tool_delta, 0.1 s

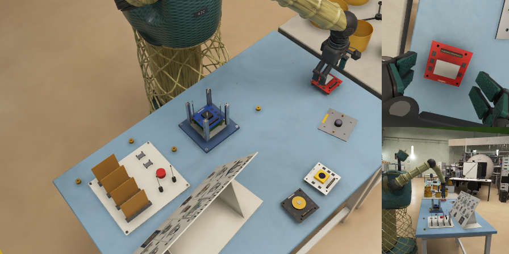R 421 1114 987, 0 100 0, -75 0 -66, 102. Base. Camera 2056, -7 82 57, 100 8 0

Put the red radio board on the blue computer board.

R502500507500500500500
